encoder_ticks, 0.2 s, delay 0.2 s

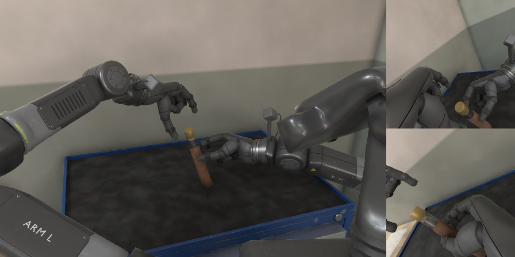R joints 86 21 -71 102 -128 34 -70, 504 168 102, -17 94 -29, 99 17 -1, 19, tips 15 30 124, 24 64 125, 7 65 125, -10 43 56, -22 42 51. L joints -19 118 47 103 141 -40 -9, 495 208 199, 17 -45 -88, -75 52 -41, 52, tips 15 0 124, 15 -91 126, 6 -43 74, -10 -40 66, -21 -39 60. Torso joints 206. Camera -214 222 494, 91 -5 -41, -4 -100 1
3027,2283,1235,3211,591,2436,1249,19,15,30,124,24,64,125,7,65,125,-10,43,56,-22,42,51,1834,3390,2581,3225,3649,1598,1949,52,15,0,124,15,-91,126,6,-43,74,-10,-40,66,-21,-39,60,206

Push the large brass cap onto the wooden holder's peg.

3027,2282,1235,3211,590,2437,1250,4,17,56,114,22,50,120,6,51,119,-10,43,55,-21,41,52,1830,3469,2568,3184,3644,1517,1961,28,15,-18,124,15,-75,126,6,-43,74,-10,-40,67,-22,-39,60,206
